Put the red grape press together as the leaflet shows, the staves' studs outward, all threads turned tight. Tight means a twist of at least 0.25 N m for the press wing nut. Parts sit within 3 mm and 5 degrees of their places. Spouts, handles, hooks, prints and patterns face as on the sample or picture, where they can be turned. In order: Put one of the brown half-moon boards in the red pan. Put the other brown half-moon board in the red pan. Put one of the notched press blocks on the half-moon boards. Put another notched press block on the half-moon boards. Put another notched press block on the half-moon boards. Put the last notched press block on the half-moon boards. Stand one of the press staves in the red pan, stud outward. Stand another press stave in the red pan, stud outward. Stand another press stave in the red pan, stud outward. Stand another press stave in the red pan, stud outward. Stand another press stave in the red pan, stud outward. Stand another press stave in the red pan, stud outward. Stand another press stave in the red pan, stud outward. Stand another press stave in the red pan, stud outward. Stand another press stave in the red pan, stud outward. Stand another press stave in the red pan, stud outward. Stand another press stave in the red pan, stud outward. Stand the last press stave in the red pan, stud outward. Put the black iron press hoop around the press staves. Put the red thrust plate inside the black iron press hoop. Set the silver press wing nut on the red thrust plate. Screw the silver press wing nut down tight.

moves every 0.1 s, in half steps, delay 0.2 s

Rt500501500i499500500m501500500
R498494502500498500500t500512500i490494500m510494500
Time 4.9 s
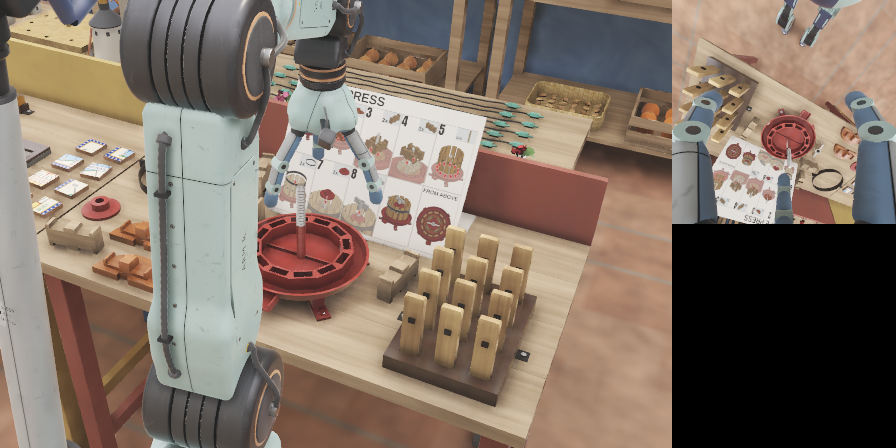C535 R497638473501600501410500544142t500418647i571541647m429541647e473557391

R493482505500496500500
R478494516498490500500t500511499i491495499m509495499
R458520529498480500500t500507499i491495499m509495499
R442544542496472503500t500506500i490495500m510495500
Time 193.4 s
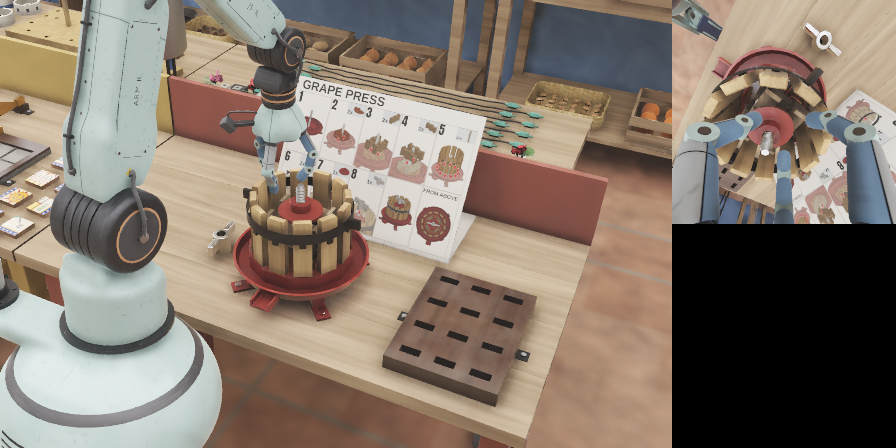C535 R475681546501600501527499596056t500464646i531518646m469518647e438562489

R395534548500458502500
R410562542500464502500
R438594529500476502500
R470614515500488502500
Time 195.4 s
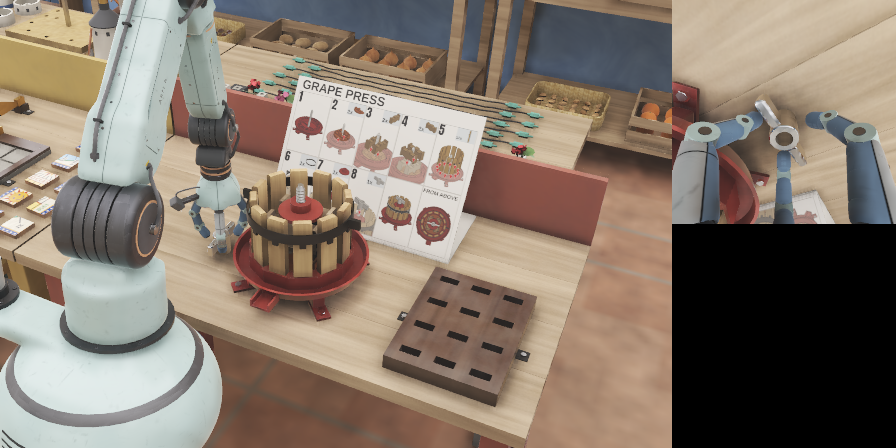C535 R445727559500600501486499599056t500464646i531518646m469518647e439583526

hold
Rt500504500i497497500m504498500
hold
Ri497498500m504498500
Rt500504500i496498500m504498500
Rm504498500
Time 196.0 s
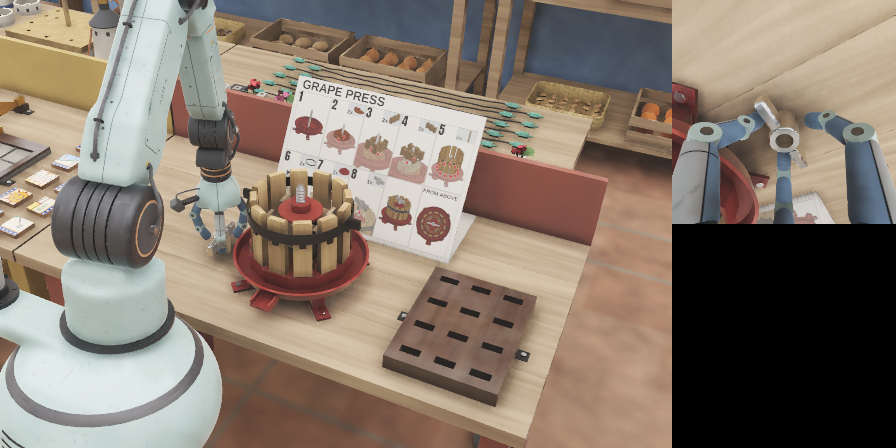C535 R445727559500600501486499599051t500467646i529517646m471517647e439583527

Rt500504500i496498500m504498500
Rt500504500i496498500m504498500
Rm504498500
Rt500503500i497498500m504498500
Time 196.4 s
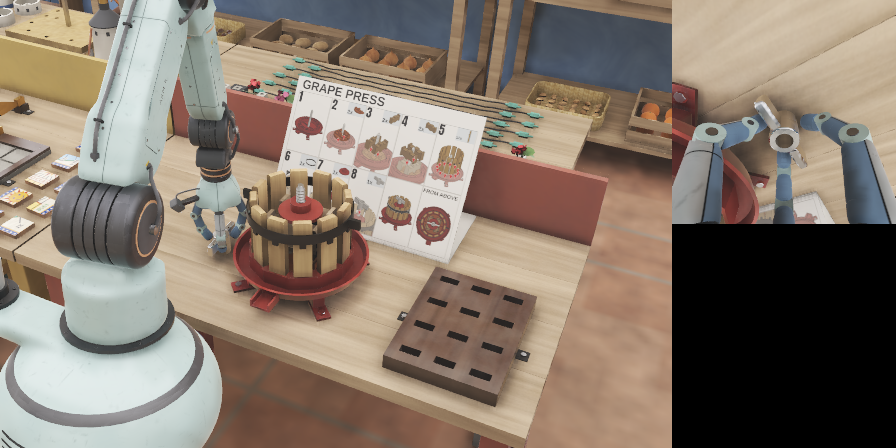C535 R445727559500600501486499599042t500471646i526515646m475514646e439583527

Rt500504500i497498500m504497500
Ri497498501m504497500
Rt500504501i496498501m505497500
Rt500498501i501500500m505498500
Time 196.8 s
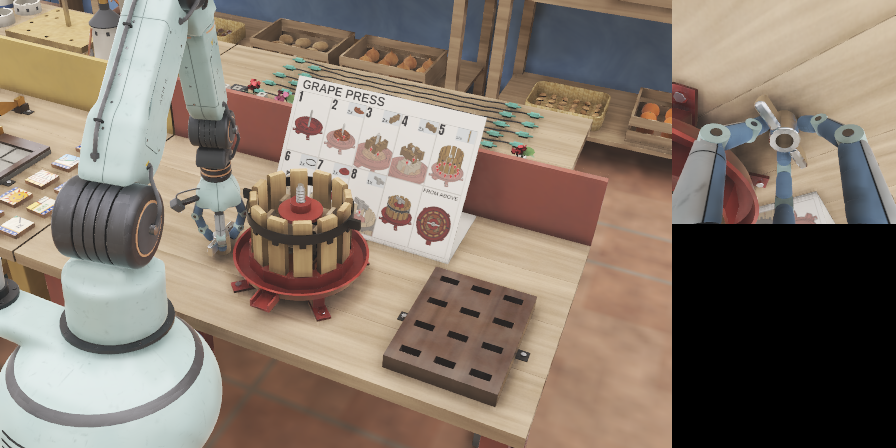C535 R445727559500600501486499599034t500475646i522513646m479512647e439583527

Rt500504499i493496497m507497497
Rt500516492i479488488m521489488
Rt500526486i467481478m532482477
R500490500t500526486i467481477m532482476
R500470500t500519491i474485484m525486484
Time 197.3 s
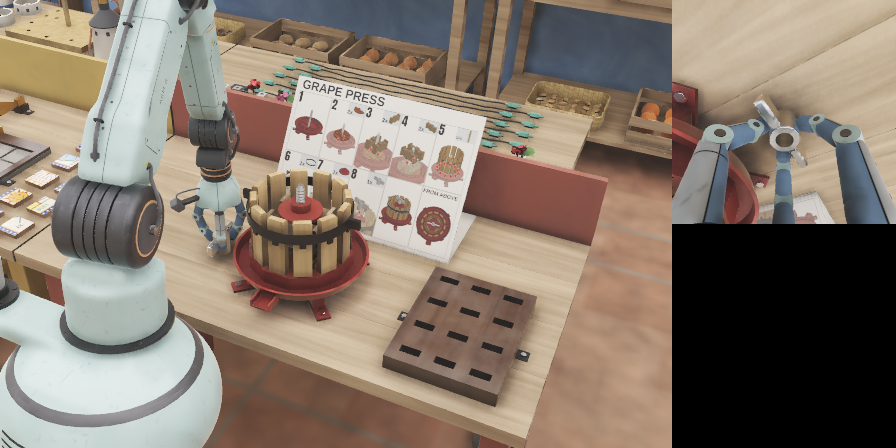C535 R445727559500600501486499599029t500477646i521511647m482510647e439583527

R500442500t500521489i471483481m528485481
R500410500t500524487i468482478m531483478
R505392503500496500500t500527484i465480474m533482474
R518386513500486500500
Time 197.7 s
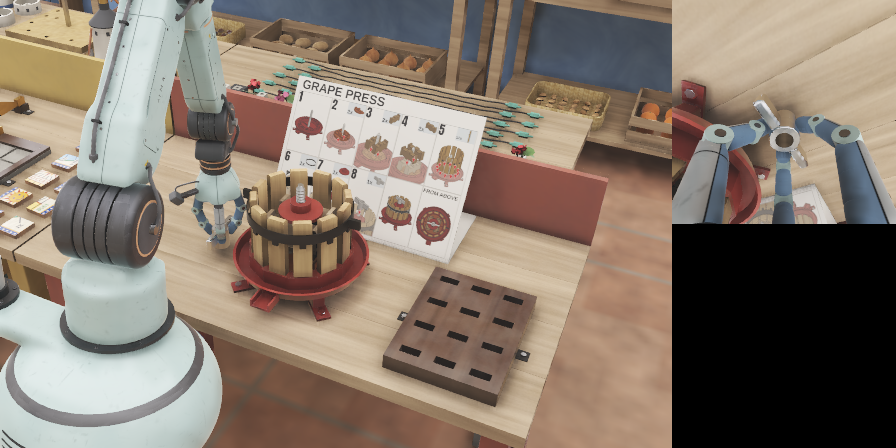C535 R445721559500600501486499599027t500478646i520511646m483509646e438579522

R537390526500474500500t500526485
R553398538500462500500
R565412534498450500500
R572420520500434500500
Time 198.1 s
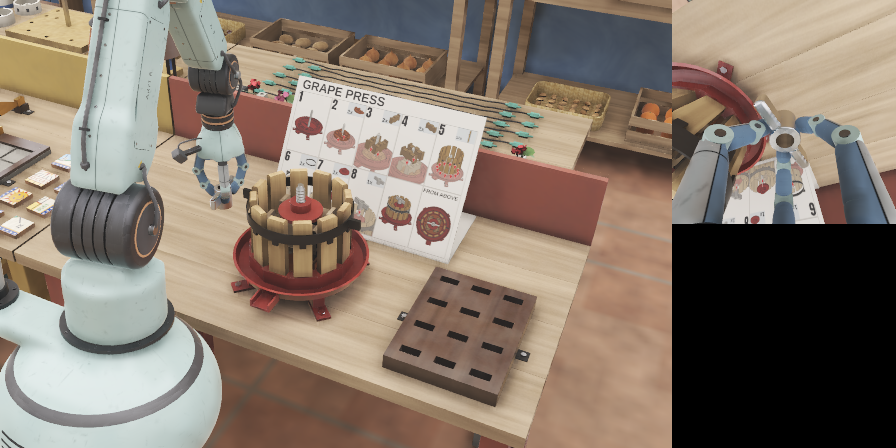C535 R449698562501600501476499597027t500479645i520512646m483509646e436568506

R573434498500422498500
R567446475500416498500
R559458455500416498500
R553466444500416498500
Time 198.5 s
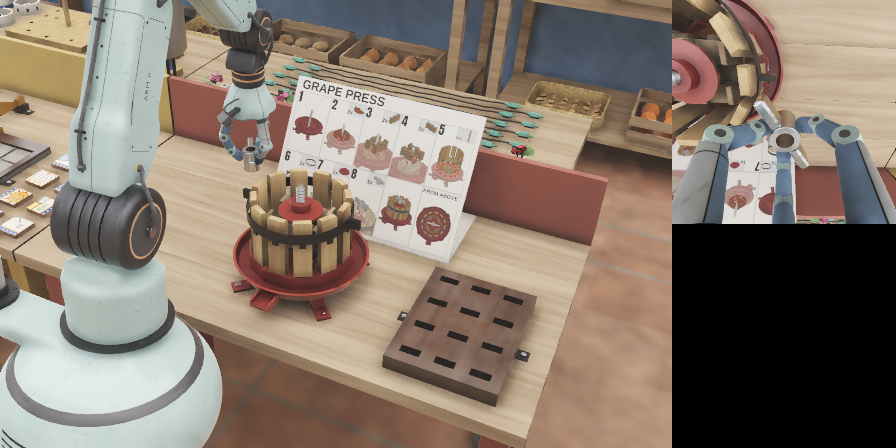C535 R464680566500600501434499576027t500479645i520512646m483509646e438565500

R550470437500416498500
R548470433500414500500
R547476431498416500500
R546486435500418498500
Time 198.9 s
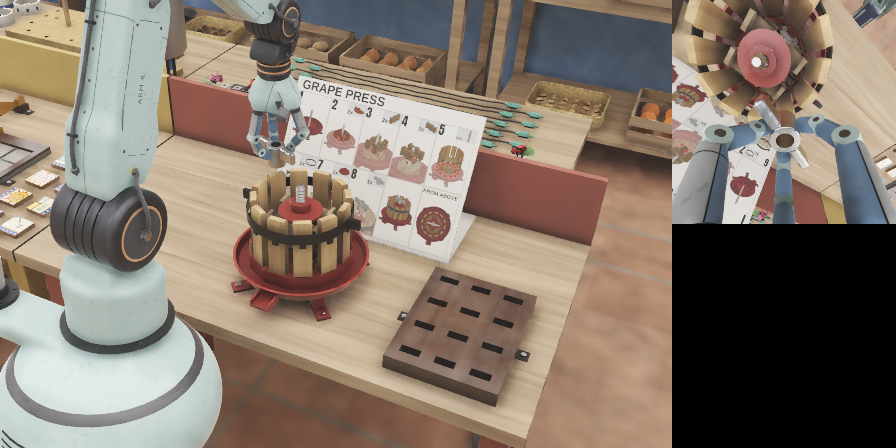C535 R477673555501600501403500523027t500479645i520512646m483509646e438562491

R536502449500434498500
R519520470498462498500
R506524489498484498500
R502512498
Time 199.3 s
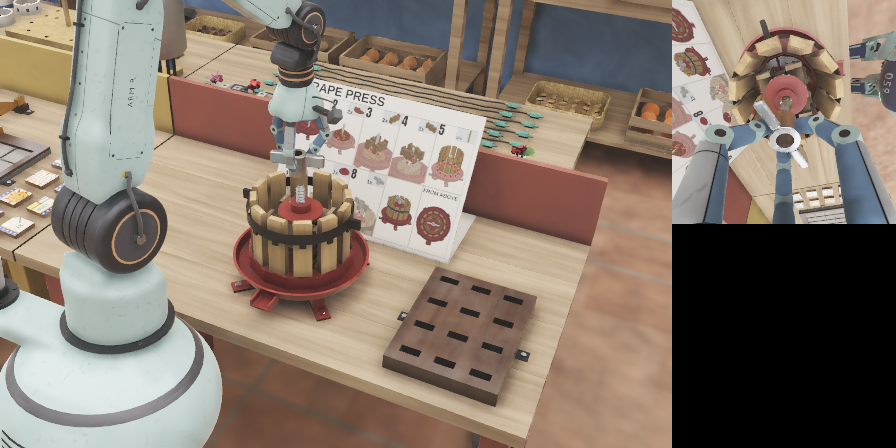C535 R486670541500600501406501466027t500479645i520511646m483509646e437560485

hold
hold
hold
hold
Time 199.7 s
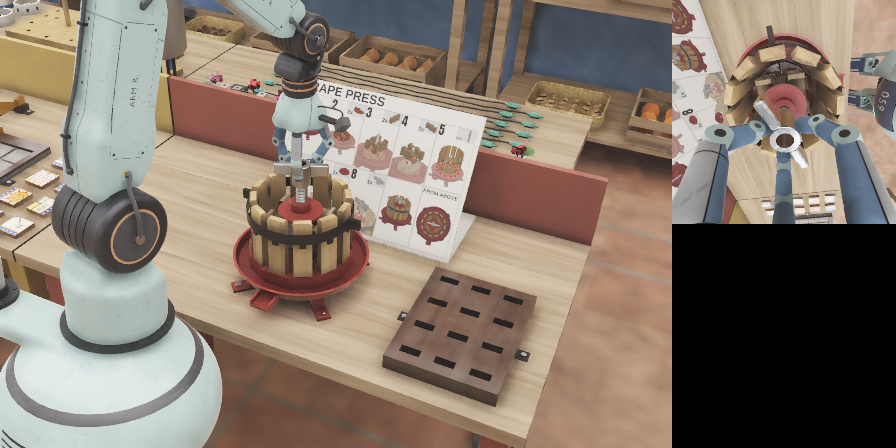C535 R487673539501600500409501459027t500479645i520511646m483509646e438561486

hold
Ri465479473m533482475
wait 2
R500500500500502502500
R500504502501502506500
R502508502499502508500
R502508500
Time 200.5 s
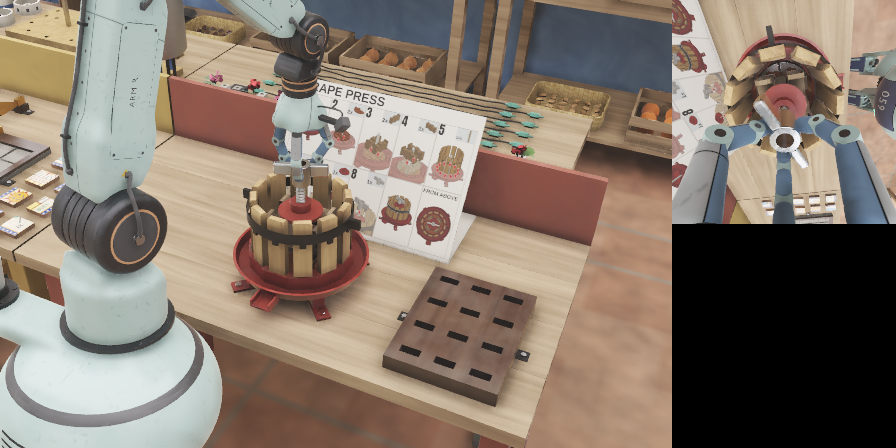C535 R487673539500600500409501460027t500479645i520511646m483510646e438561486

R500508498
R498510498
R500510500
R500510500
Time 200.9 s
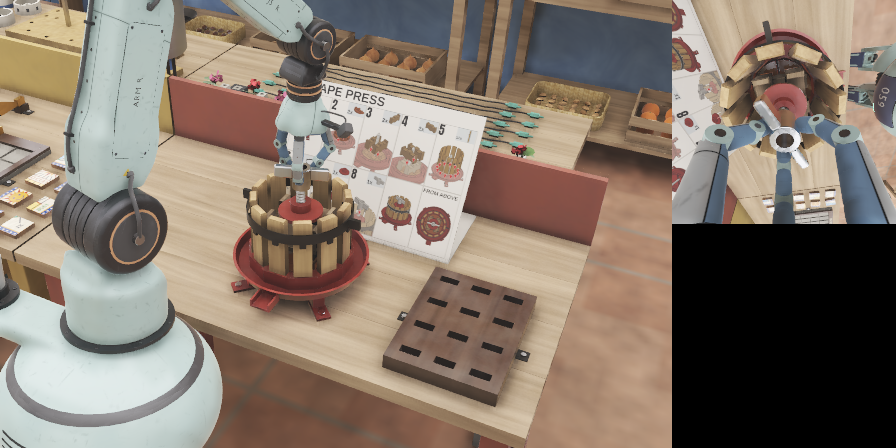C535 R487676540497600500408497460027t500479645i520511646m483510646e441562488

R502510498
R502496498
Rt500524487m534482475
hold
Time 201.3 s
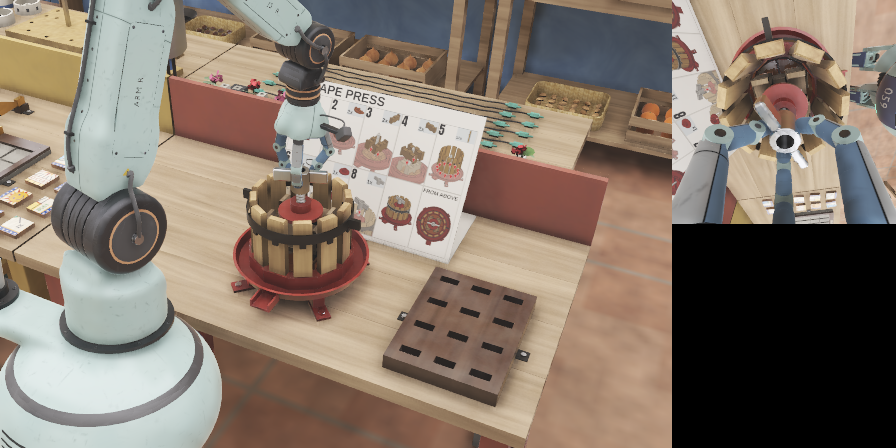C535 R487677540497600500408497460027t500479645i519512646m482510646e441562489

hold
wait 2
R504498497500546500500
R503498495500592500500
R503500495500610500500
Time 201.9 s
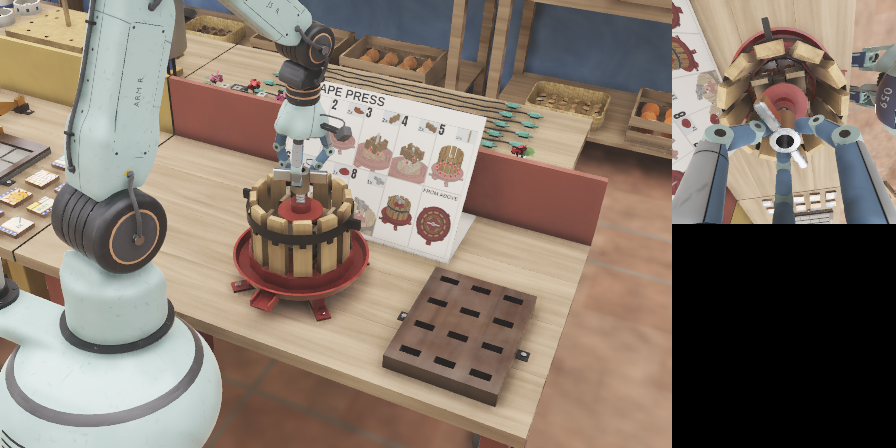C535 R487677540497600500408497460027t500479645i519512646m482510646e441562488

R503500495500614500500
R501498496502612500500
R501500496502612500500
R501500496500612500500
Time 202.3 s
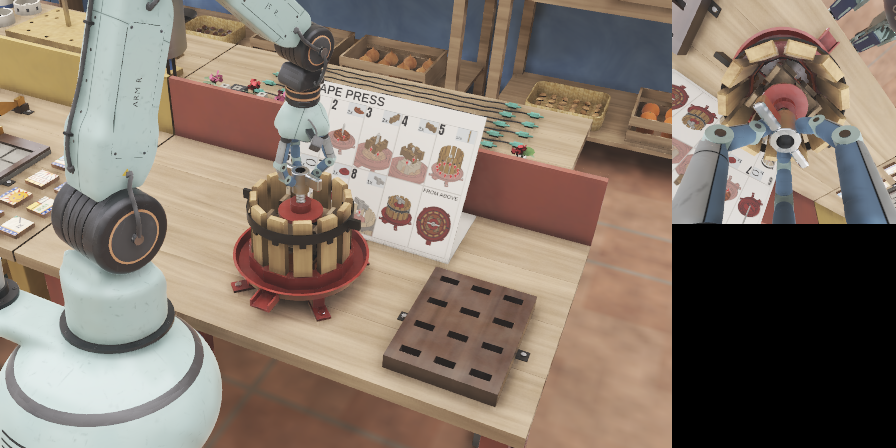C535 R487677540498600503406497533027t500479645i519512646m483510646e440562488

R501498496500612500500
R501498496500612500500
R501500496502614500500
R499500496502612500500
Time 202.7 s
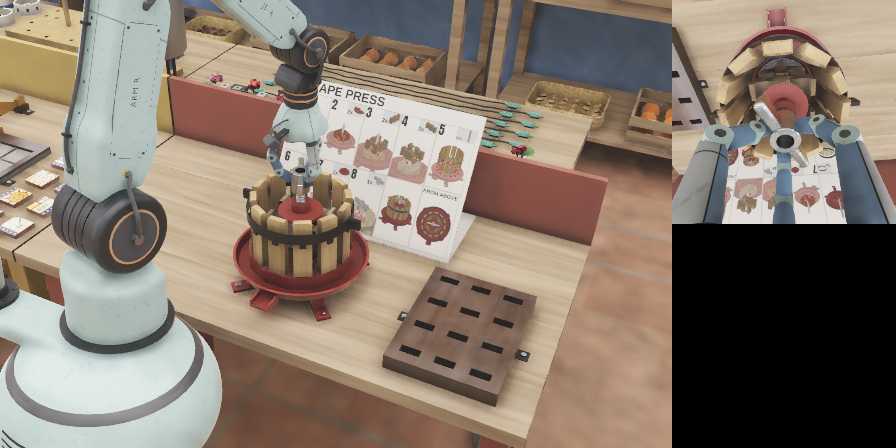C535 R488677540501600504460497592027t500479645i520512646m483510646e439561486

R499498496500612500500
R499500496500612500500
R500500498500614500500
R500500498500612500500
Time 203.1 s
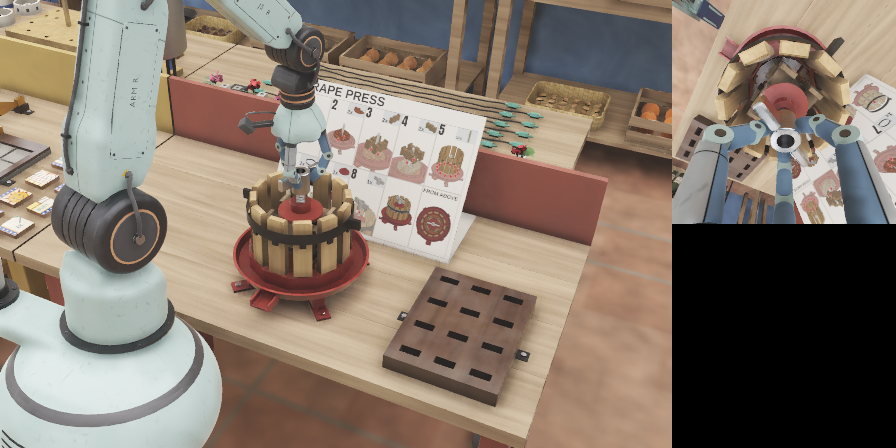C535 R487678539504600503541496591027t500479645i520511646m483510646e439561486

R500500498500602500500
R500498498502564500500
R500498498500526498500
hold
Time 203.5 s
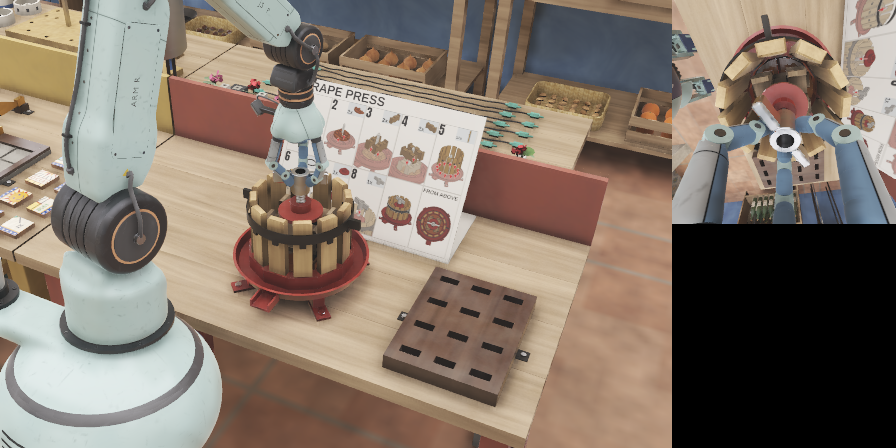C535 R487678539505600500594496533027t500479645i520511646m484510646e439561487

R500498498500500500500
hold
hold
R502500500t500519491i471484482m526486483
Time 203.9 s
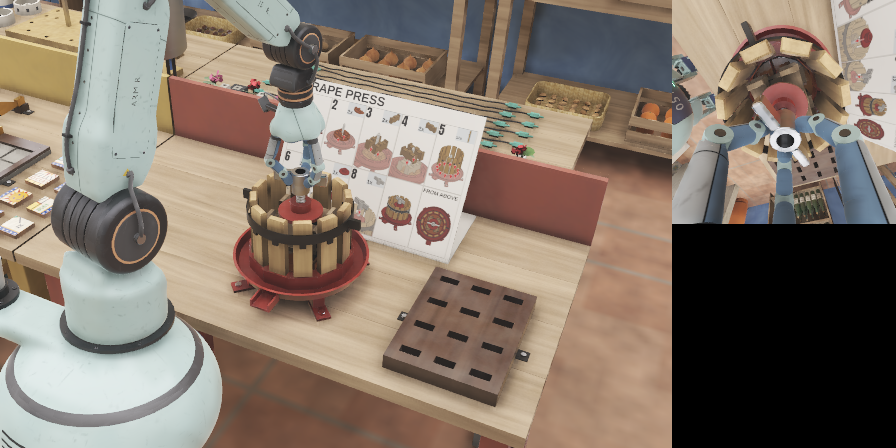C535 R487678539505600500597495522027t500479645i521511646m484510646e439561487

Rt500507498i489494496m510495496
Rt500499500i501500500m499501500
R502500500t500497500i502502500m497502500
Rt500496500i503502500m496503500
Rt500482500i514509499m482511499
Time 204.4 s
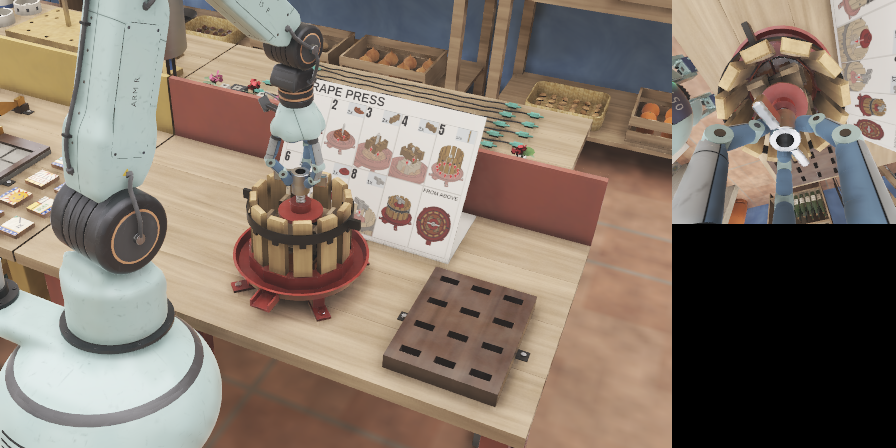C535 R487678539505600500597495522029t500477646i522511647m483510647e439561487

R504500501t500466500i525515500m472516500
R504500501t500466500i527517500m470517500
R506498501500500502500t500479500i519512500
R506498501t500493500
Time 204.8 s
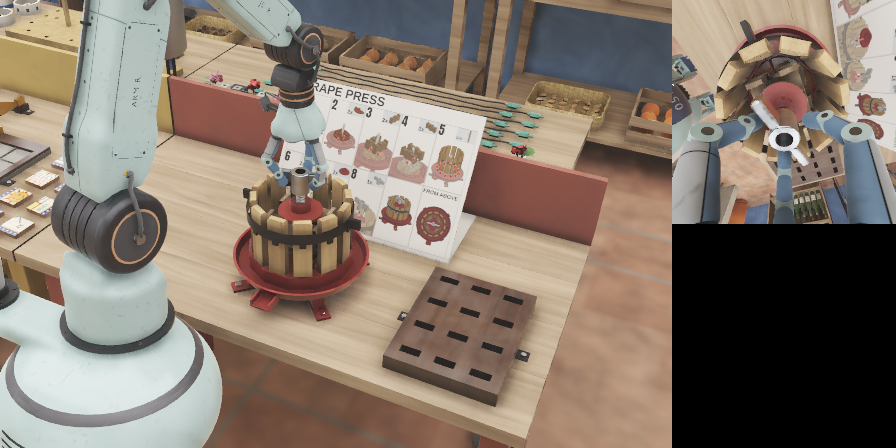C535 R488678539505600500597495522061t500460646i533518647m469519647e439561487

R507498503500500502500
R507500503
R507500503500500502500m499500500
R508498501
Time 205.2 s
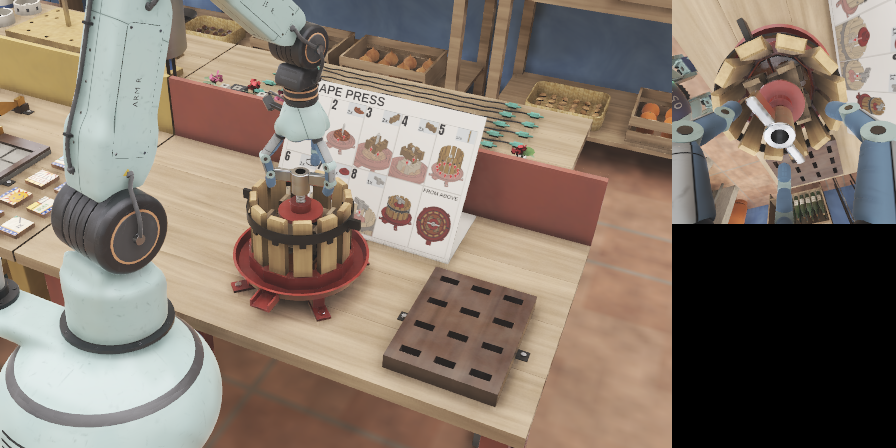C535 R489677539504600500597496522104t500439646i552530647m449530647e440562488

R508498501
R507498503500500502500
R507498503
R509498503
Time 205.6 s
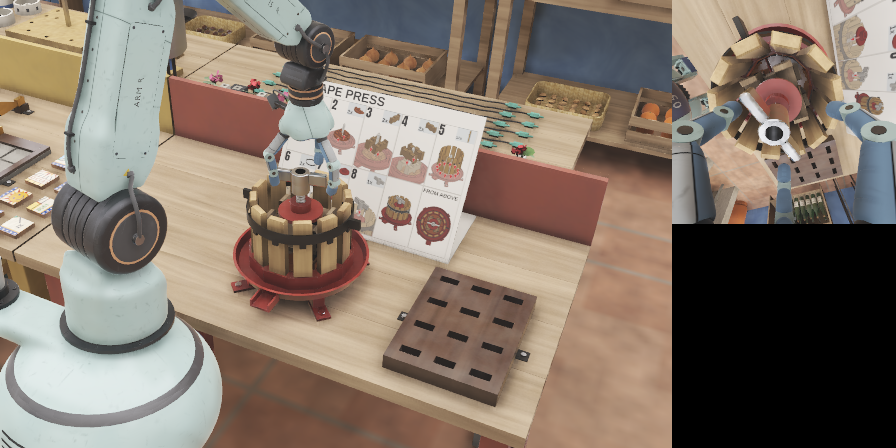C535 R491677540503600500597497522105t500440646i552530647m448530647e441562489

R506498501
R507498503500500502500
R503500508
R500500512
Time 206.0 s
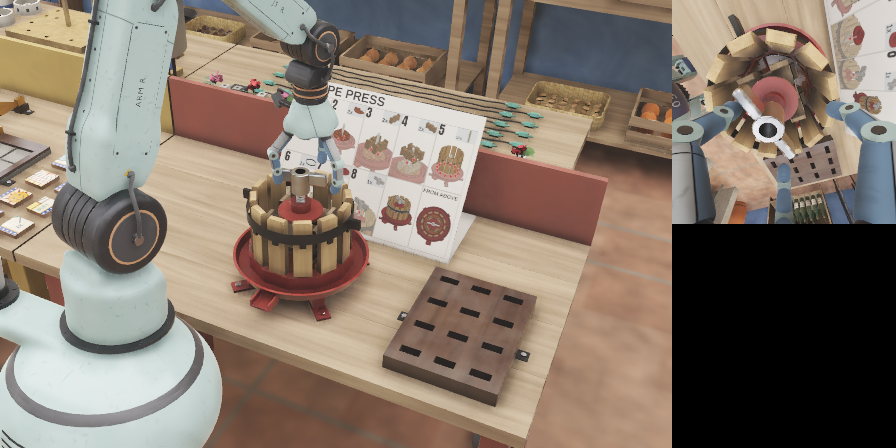C535 R492677540502600500597498522105t500440646i552530647m448530647e442562489

R499500516
R502502522
R510502533
R519500539
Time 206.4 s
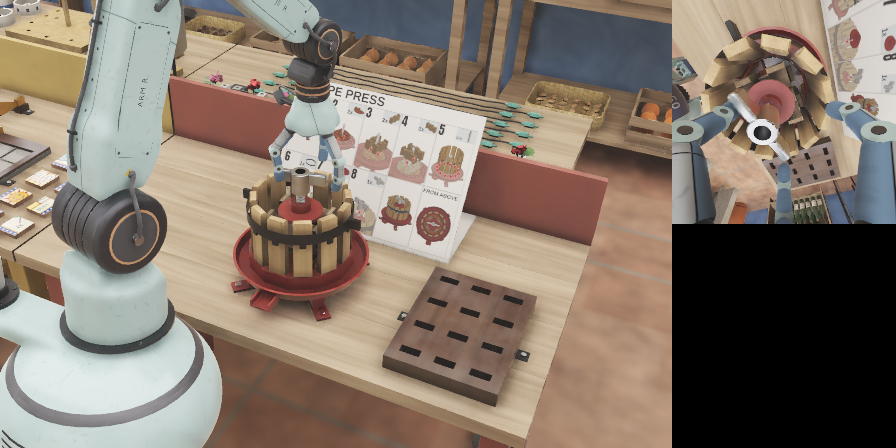C535 R493677543501600500597499523105t500440646i552530647m448530647e443563491

R535502537
R547502528
R557502511
R559502492
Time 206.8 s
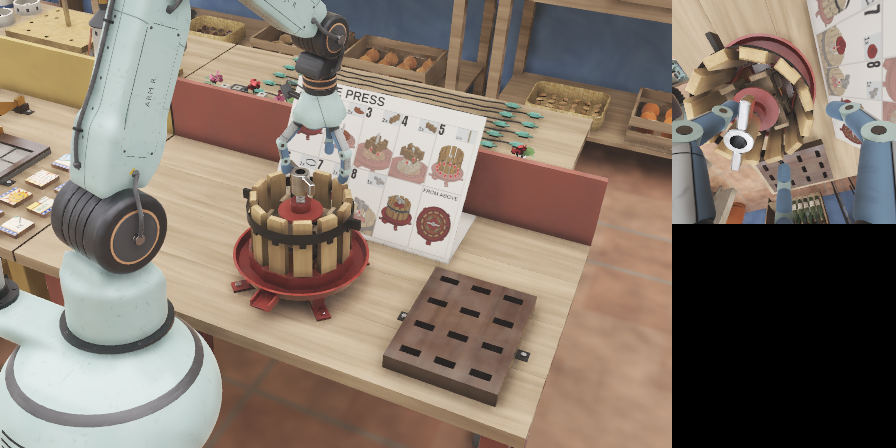C535 R497677550501600500597499523106t500438646i552530647m448530647e447566496

R552502471t500503501
R539500455t500504501
R519502442
R498502440
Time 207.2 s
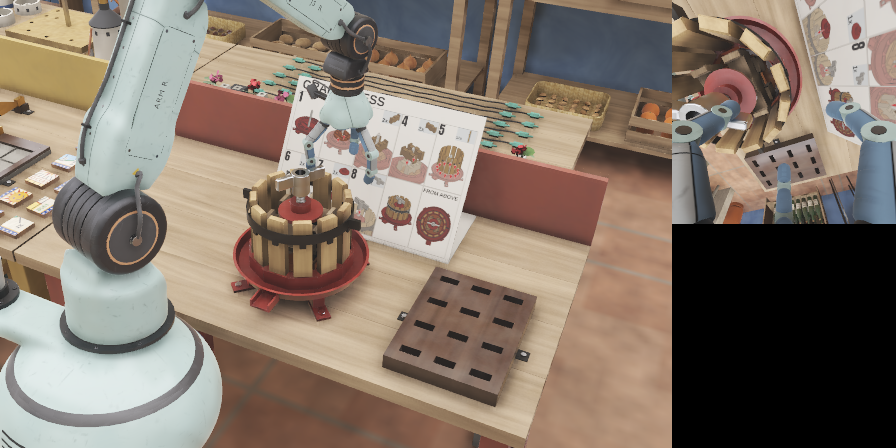C535 R508677549501600500597499522106t500438646i552530647m448530647e453569498

R477500445
R458502456
R445502475t500499499
R440502496t500498499
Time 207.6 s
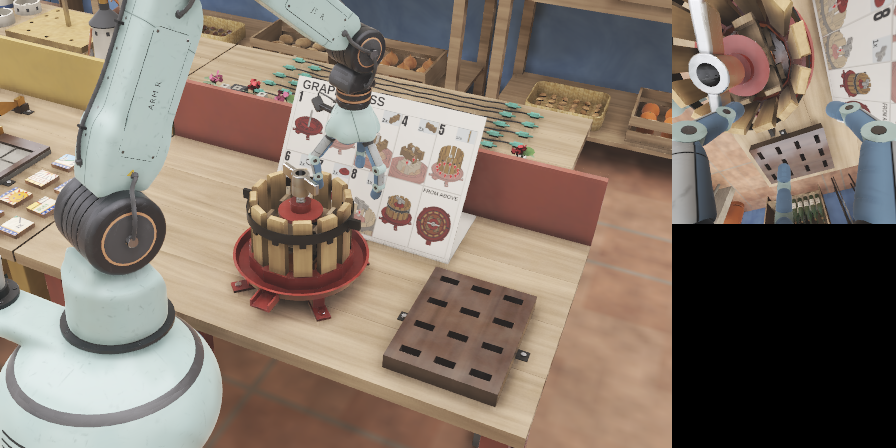C535 R509678537501600501597499522103t500442647i552530647m448530647e451566492

R444502520t500497499
R451502537t500496499
R470502550t500496500
R490502559
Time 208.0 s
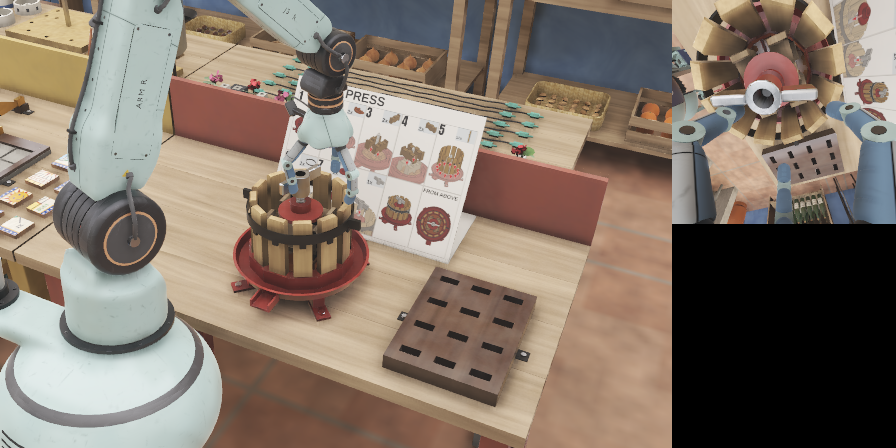C535 R497678535501600500597499522103t500442647i552530647m448530647e444563489

R514502558
R531502552t500499500
R547500537
R558500517t500501500
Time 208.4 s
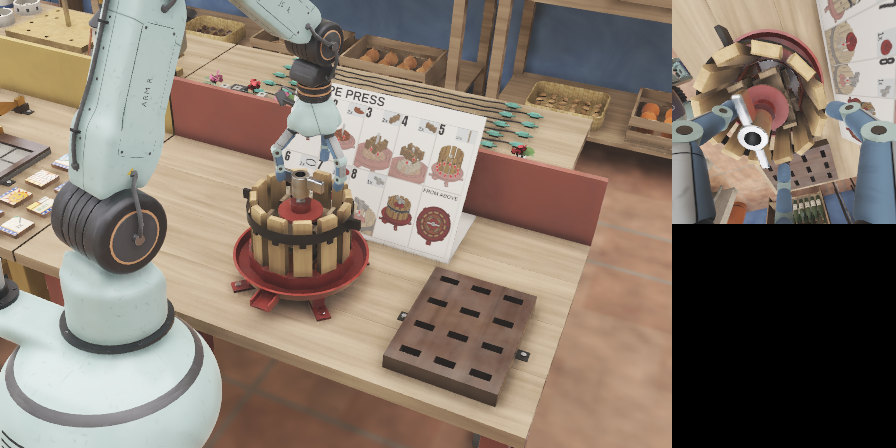C535 R494679547501600500597499523106t500438646i552530647m448530647e446565494

R560502494t500503500
R555502475t500504500
R541502457
R523502443t500504500
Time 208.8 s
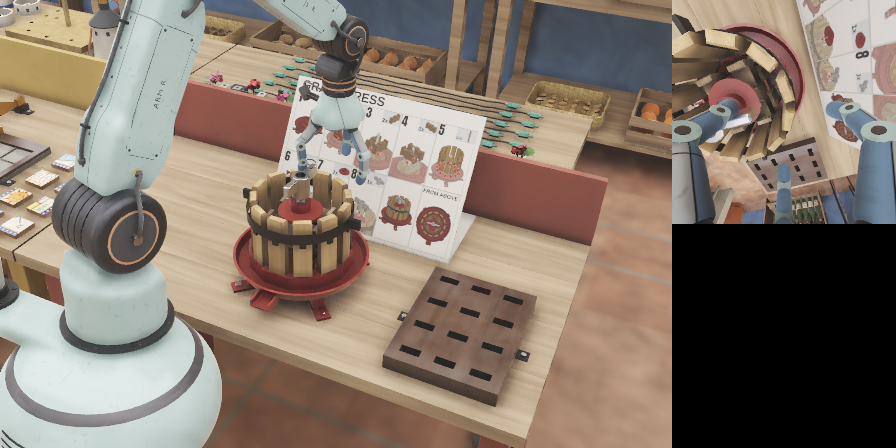C535 R505679551501600500597499522107t500436646i552530647m448530647e452569499

R500500441t500503501
R478500443
R460502456
R446502471
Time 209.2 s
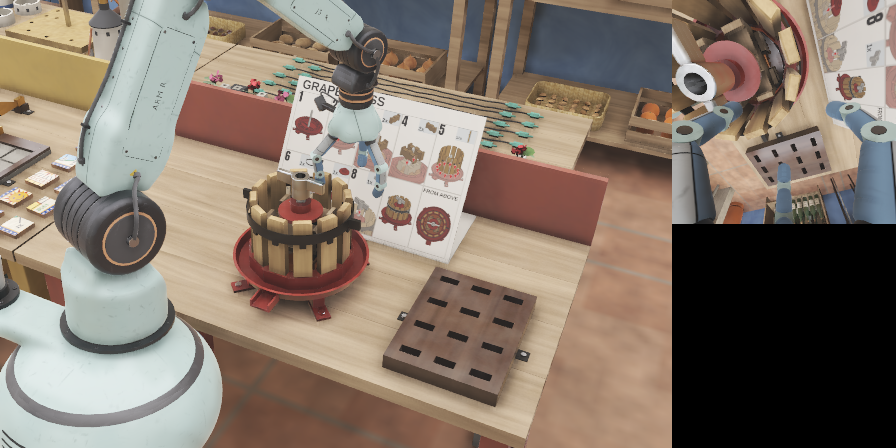C535 R511679540501600500598499522104t500441646i552530647m448530647e453567495

R440502494t500498500
R443502512
R456502526t500497499
R469500532t500497499
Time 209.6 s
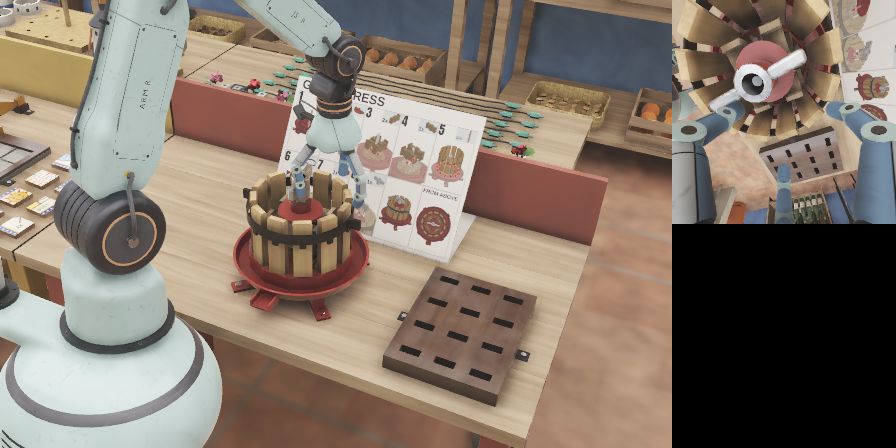C535 R500679534501600500597499522103t500443647i552530647m448530647e446563489

R483500529t500497499
R491500520t500497500
R498500511
hold
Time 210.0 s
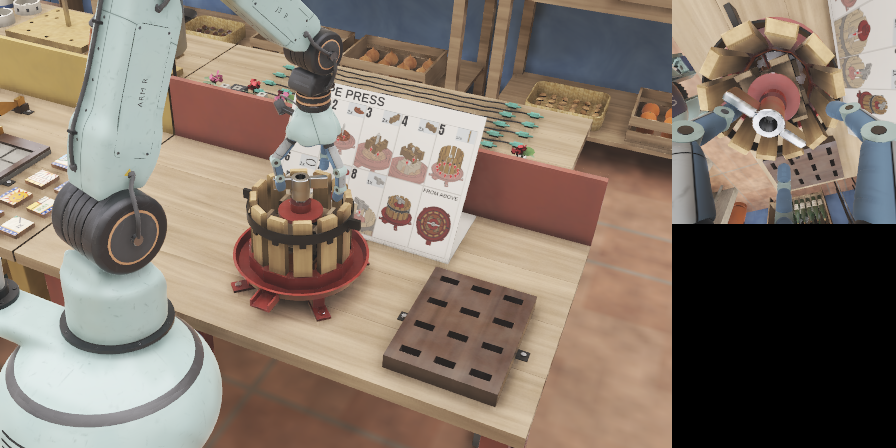C535 R493680539501600500597499523105t500440646i552530647m448530647e444563490

hold
hold
R500500510
R501500520
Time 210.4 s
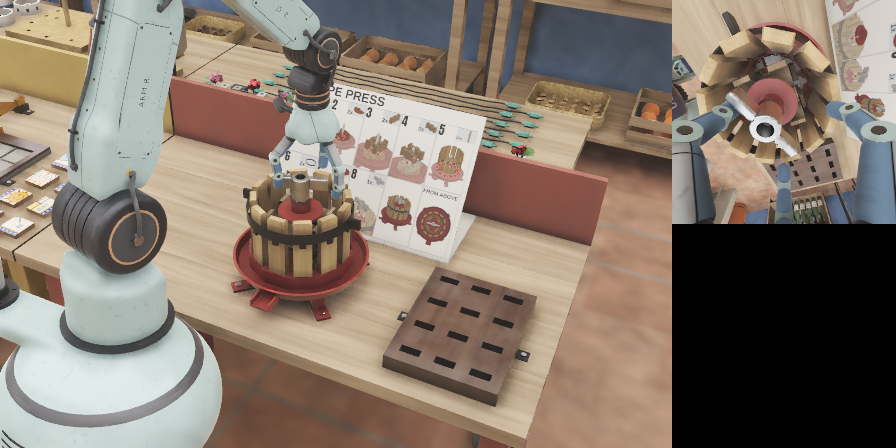C535 R493680541501600500597499523106t500438647i552530647m448530647e444563491

R505502532t500501500
R515502538
R531500541
R544502535t500502500
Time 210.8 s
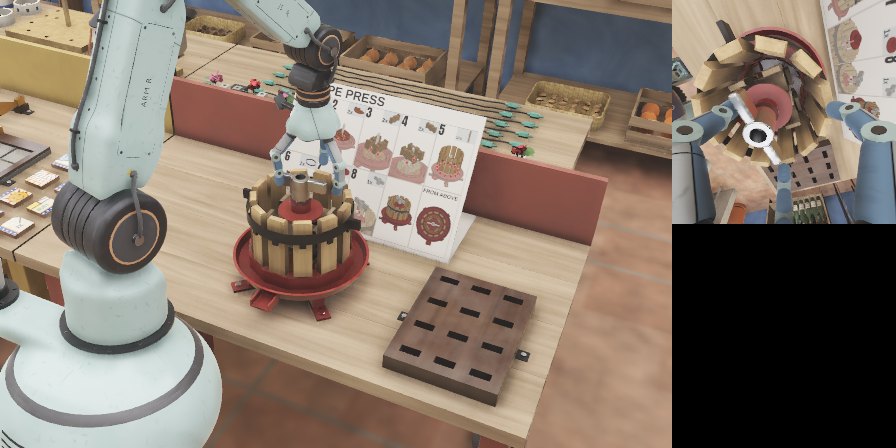C535 R493680544501600500597499523106t500438647i552530647m448530647e445564493

R552502518
R557502501t500503500
R555502479
R544502462t500503500
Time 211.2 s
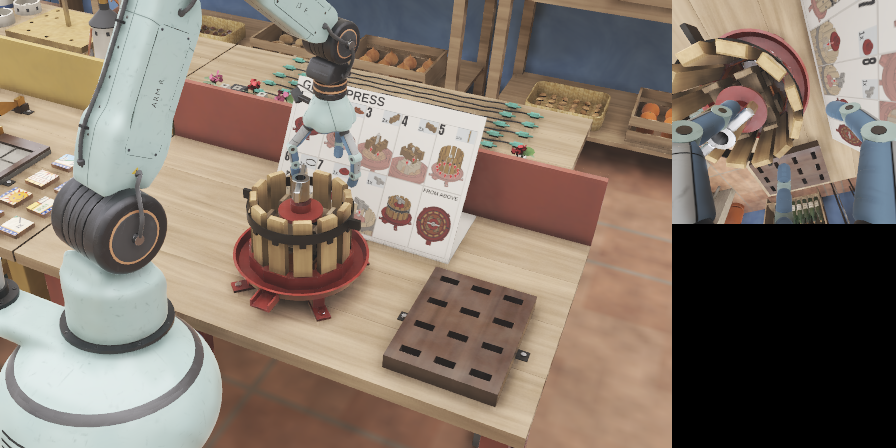C535 R501680551501600500597499523106t500438646i552530647m448530647e451568499

R528500449t500503500
R508500442
R486502443t500502500
R470502452
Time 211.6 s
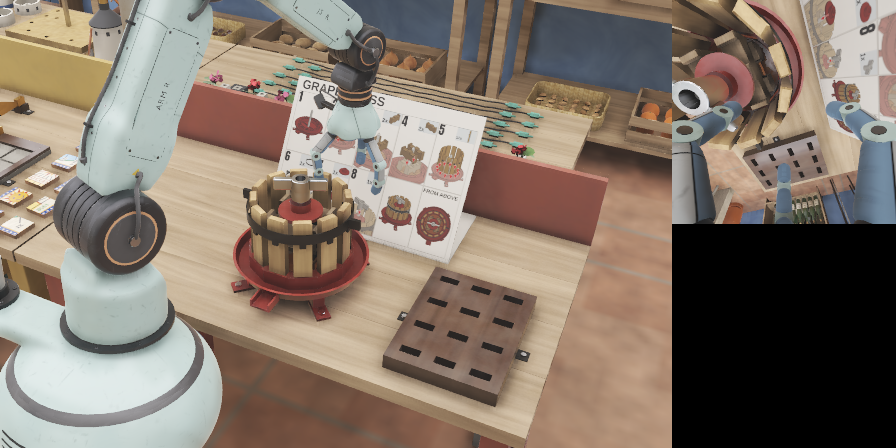C535 R511680544501600500598499522105t500440646i552530647m448530647e455569497

R454502465t500499500
R444502481
R441502502t500497500
R447502521t500497500
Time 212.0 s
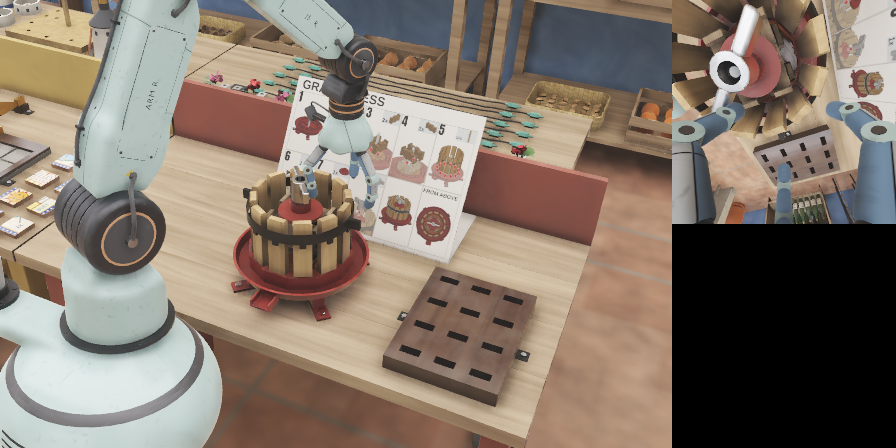C535 R506681534501600501597499522103t500443646i552530647m448530647e449565491

R458502540t500496500
R474500551
R494500558t500497500
R514502557t500498500
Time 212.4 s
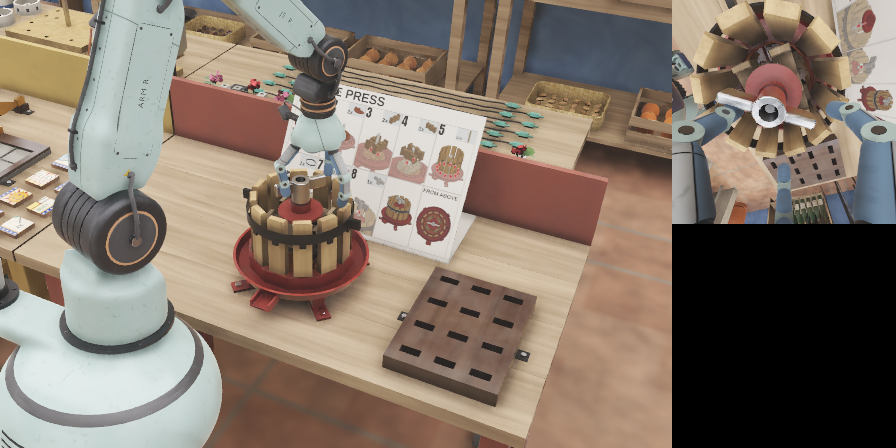C535 R494681539501600500597499523104t500441647i552530647m448530647e445564492

R532502547
R546502535
R556502517
R557502499t500503501
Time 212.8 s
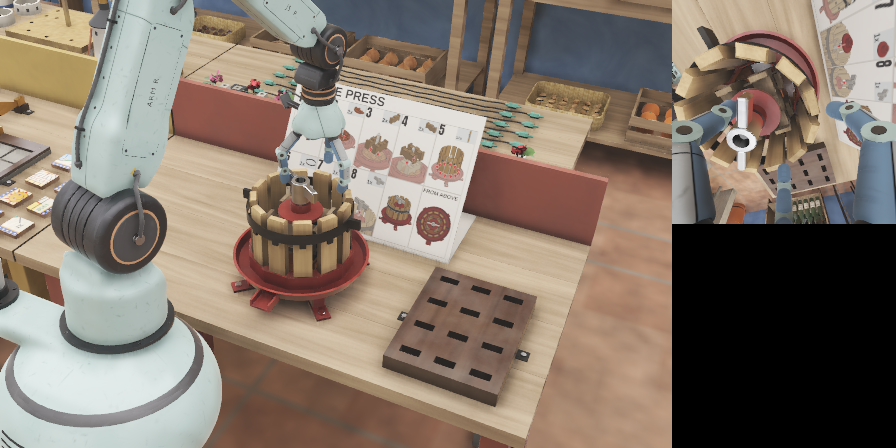C535 R497681550501600500597499523107t500437646i552530647m448530647e450568498

R548502486
R535500478t500504501
R521500480t500504500
R511500484
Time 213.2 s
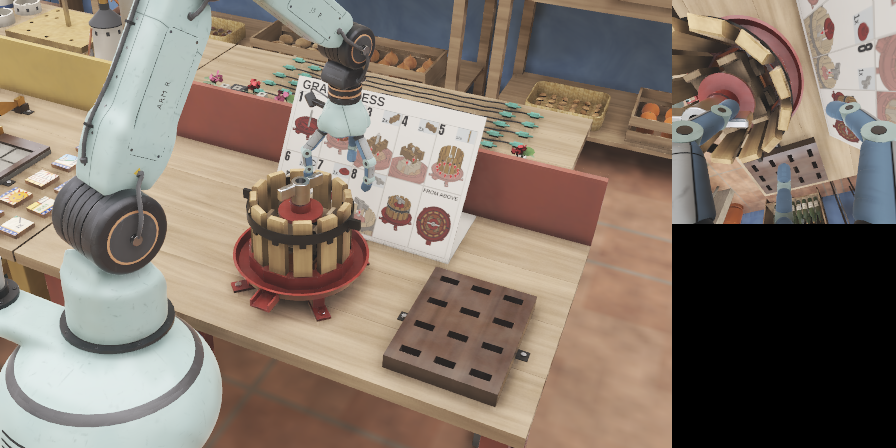C535 R507682550501600500597499522107t500437647i552530647m448530647e454570500

hold
Rt500502500
hold
hold
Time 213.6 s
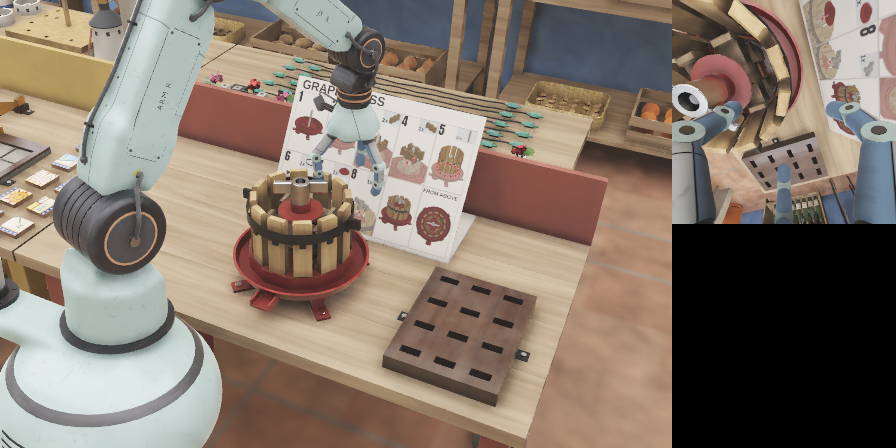C535 R511682547501600500597499522104t500440647i552530647m448530647e455570499

R502500498t500500499
R503500493
R503500491t500499499
R503500491t500499500
R503500491
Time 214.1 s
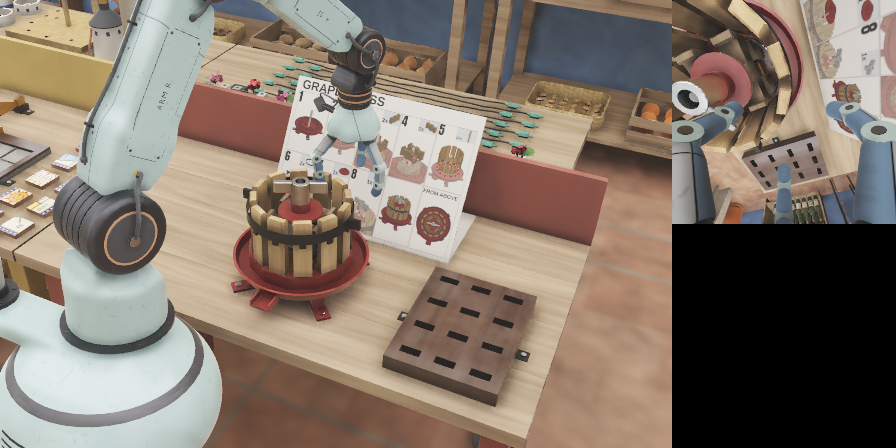C535 R511682546501600500598499522104t500441646i552530647m448530647e455570499

R502500489
R502500489
R502500489
R500500490
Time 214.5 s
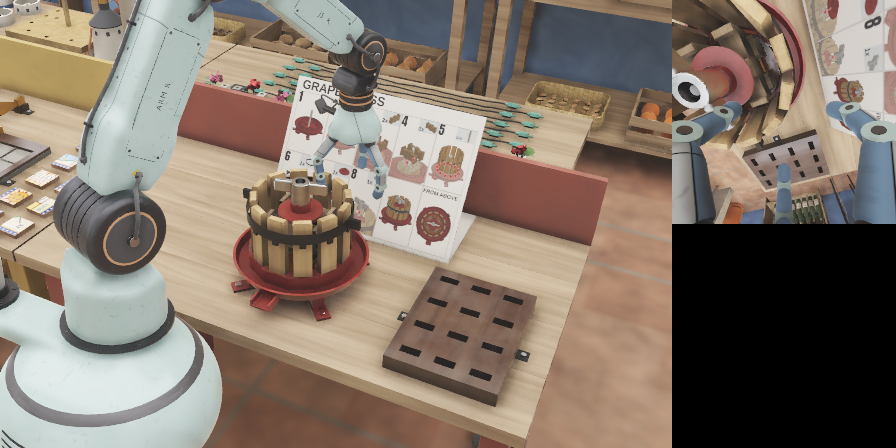C535 R511682544501600500598499522105t500440646i552530647m448530647e455570498

R500500490t500499500
R500500488
R500500486t500499501
R500500486
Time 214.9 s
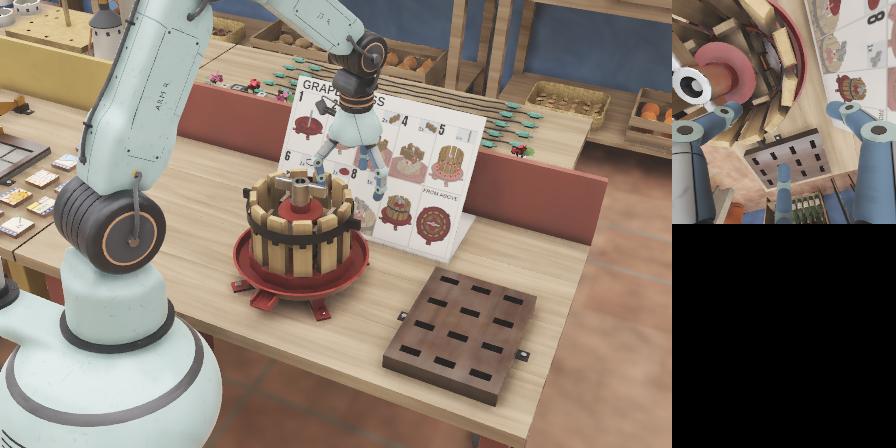C535 R512682543501600500598499521104t500440646i552530647m448530647e455569497

R497502484
R500500498500498500500t500498500
R502500502t500497499
Rt500497499
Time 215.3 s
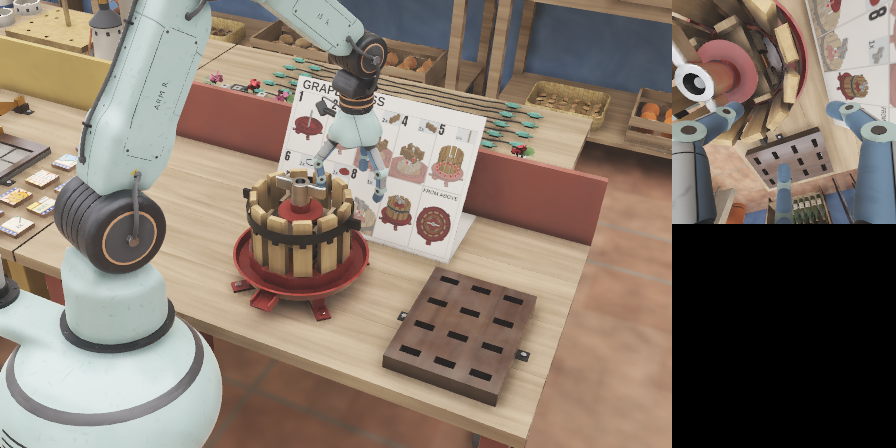C535 R511682541501600500598499520104t500442647i552530647m448530647e455569496

hold
hold
hold
R497490505500496502500
R495474509498494502500
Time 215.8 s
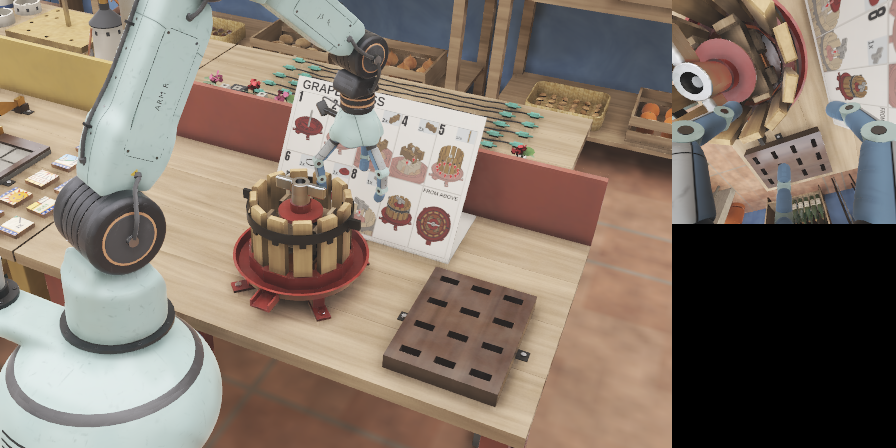C535 R512682542501600501598498521105t500440647i552530647m448530647e455569496

R497446509
R499424504t500501500
R500414500
R502418498
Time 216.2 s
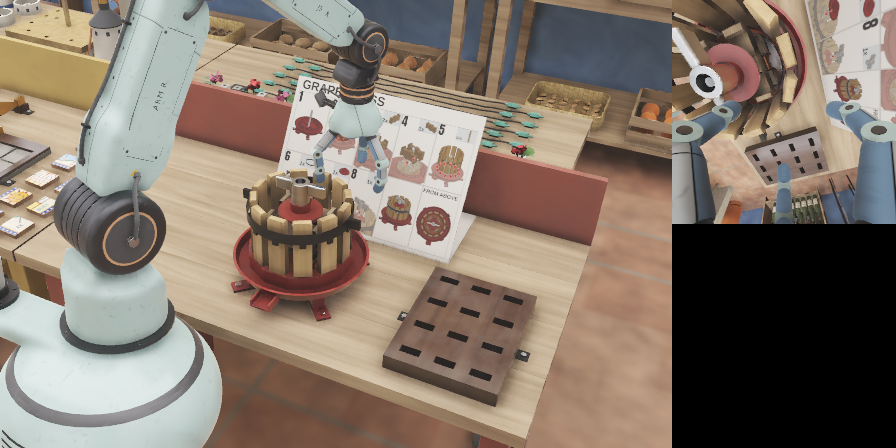C535 R511676543500600500597500524106t500438646i552530647m448530647e453568495

R502432500
R502448502
R500474500500500500500
R500492500
